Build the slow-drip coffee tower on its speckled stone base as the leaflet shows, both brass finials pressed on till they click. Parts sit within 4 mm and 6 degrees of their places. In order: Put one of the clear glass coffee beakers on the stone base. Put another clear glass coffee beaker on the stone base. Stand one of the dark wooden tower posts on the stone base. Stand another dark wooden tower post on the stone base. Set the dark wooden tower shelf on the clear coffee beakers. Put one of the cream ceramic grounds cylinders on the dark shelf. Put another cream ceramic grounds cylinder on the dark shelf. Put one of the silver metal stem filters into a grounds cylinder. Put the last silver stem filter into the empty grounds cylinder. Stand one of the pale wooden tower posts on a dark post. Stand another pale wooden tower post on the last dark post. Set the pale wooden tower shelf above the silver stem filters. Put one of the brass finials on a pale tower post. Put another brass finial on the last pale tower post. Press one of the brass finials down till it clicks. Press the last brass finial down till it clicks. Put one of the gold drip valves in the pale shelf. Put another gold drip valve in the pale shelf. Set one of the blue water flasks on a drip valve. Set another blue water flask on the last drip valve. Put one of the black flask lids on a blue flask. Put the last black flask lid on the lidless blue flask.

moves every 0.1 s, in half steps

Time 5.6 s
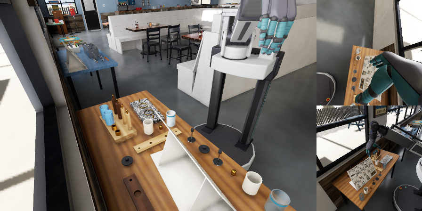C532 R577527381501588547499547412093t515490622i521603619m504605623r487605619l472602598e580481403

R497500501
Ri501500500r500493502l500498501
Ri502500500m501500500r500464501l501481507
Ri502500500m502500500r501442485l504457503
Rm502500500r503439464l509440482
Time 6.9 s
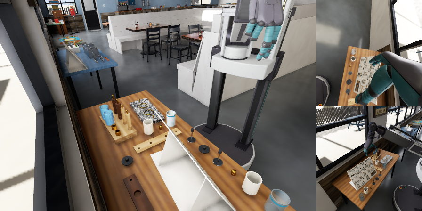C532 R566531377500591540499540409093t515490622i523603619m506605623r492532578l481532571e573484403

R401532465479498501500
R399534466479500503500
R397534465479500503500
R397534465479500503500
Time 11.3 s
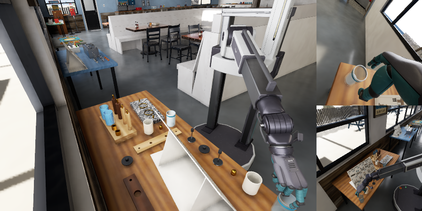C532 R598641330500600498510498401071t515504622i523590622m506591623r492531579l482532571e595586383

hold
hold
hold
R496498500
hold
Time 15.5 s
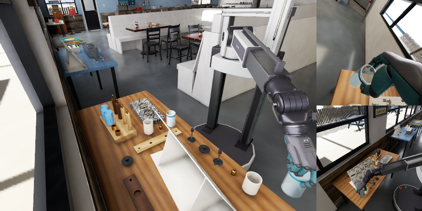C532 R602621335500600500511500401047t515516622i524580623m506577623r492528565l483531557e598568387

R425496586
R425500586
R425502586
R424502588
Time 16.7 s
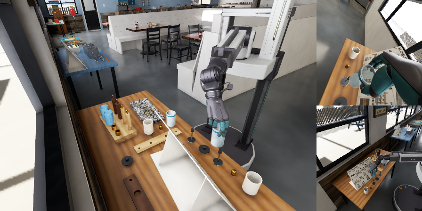C532 R556621391500600500511500401047t515516622i524580623m506577623r492528565l483531557e562567440

R423500585
R425500586
R425502586
R423502585
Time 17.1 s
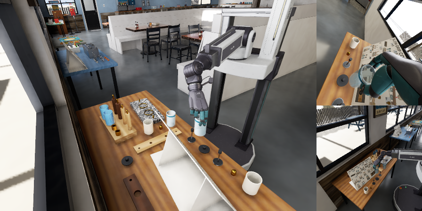C532 R540621410500600500511500401047t515516622i524580623m506577623r492528565l483531557e550567456

R423502585
R425502586
R424502588
R422502587504500500500
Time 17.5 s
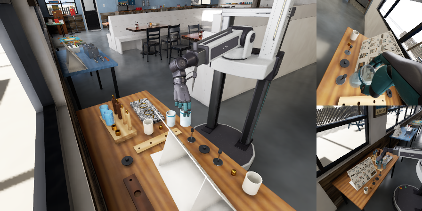C532 R525621429500600500511500401047t515516622i524580623m506577623r492528565l483531557e538568471

R423502585
R423502585
R425500586
R425500586
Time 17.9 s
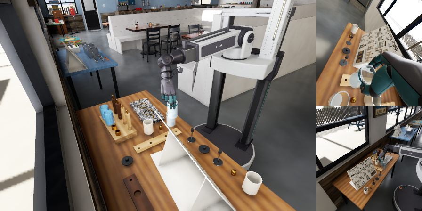C532 R510621447501600501511501401047t515516622i524580623m506577623r492528565l483531557e525568485

R423502585
R423502585
R422502587t500517497r499501498l501500500
R423502585
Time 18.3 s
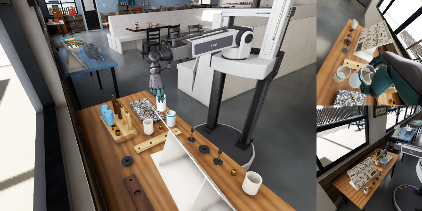C532 R494622466501600501511501401047t515516622i524580623m506577623r492528565l483531557e511568500

R424504583
R427518582504500502500
R432534576
R451558554
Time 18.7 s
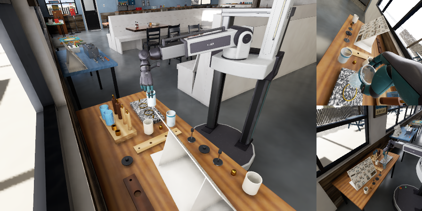C532 R479625484500600501511501401047t515516622i524580623m506577623r492529564l483531557e497571514

R469574532
R487566514
R495548502
R501526498
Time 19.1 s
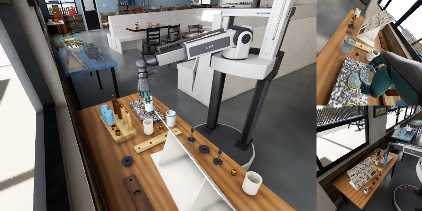C532 R475638489500600502511502401047t515516622i524580623m506577623r492529564l483531557e493583518

hold
hold
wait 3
R499500497
hold
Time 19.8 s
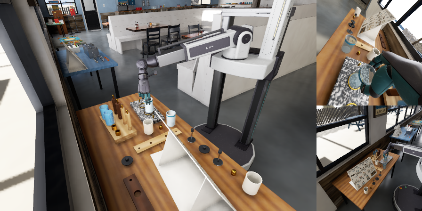C532 R475640488500600502511502401047t515516622i524580623m506577623r492529564l483531557e493583518

hold
hold
R497504496498500499500
R494506495496500498500t502517496m500490497
R495506496
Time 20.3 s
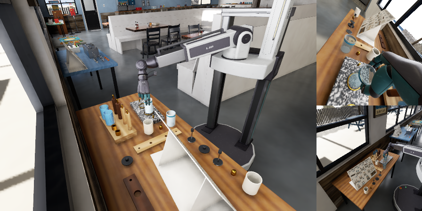C532 R475641488500600501511500401047t515516622i524580623m506577623r492529564l483531557e492585518

R499506497
R499508497
R498510499
R498512499
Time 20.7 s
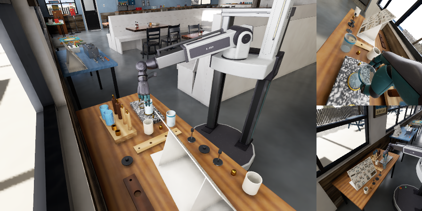C532 R475643488500600500511500401047t515516622i524580623m506577623r492529564l483531557e492586518

R500510500
R501506498
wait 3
R498502499t500509499i500496500m500495499r500500499l501500500
R498504499t501500500i500499500m500499500r500500499l501500500
Rt500499500i500501500m500501500r499500500l500500501
Rr499500500l500500501
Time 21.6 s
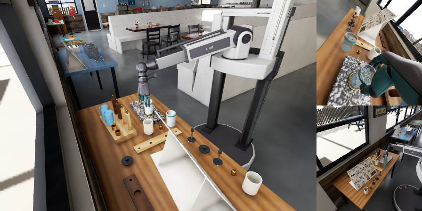C532 R475644488500600501511500401050t516515622i524581623m506578623r492529564l483531557e492588518

Rt500499500i500501500m500501500r499500500
Rt500499500i500501500m500501500r500500499
Rt500494500i500505500m500505500r501500500
Rt500492500i500509499m500510500r500500504l500501504
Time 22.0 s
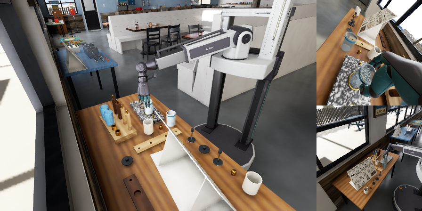C532 R475645488500600500511500401054t516512622i524583623m506580623r492529565l483531557e492588518

Rt499491500i500509499m500511500r500502509l500501506
Rt499495500l500501510
Ri500501500r499501506l500501507
R501488498r499501505l500501506
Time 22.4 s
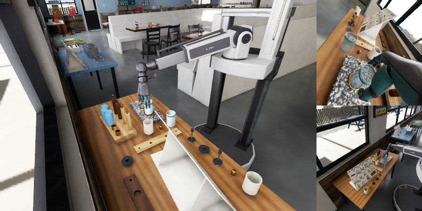C532 R475645488500600500511500401072t515504622i524592622m506591623r492530574l482532566e492588518

R501470498l500501502
R512454490500498500500r500501502l500500502
R532446475500496500500l500500502
R559458462500492500500
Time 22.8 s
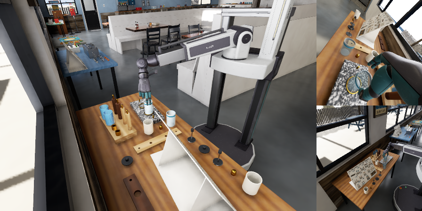C532 R478636485500600500512500401072t515504622i524591622m506591623r491531578l482532569e495580516

R581486448498488499500l500500502
R592508438498486499500
R593516436498488499500
R590518439498488499500
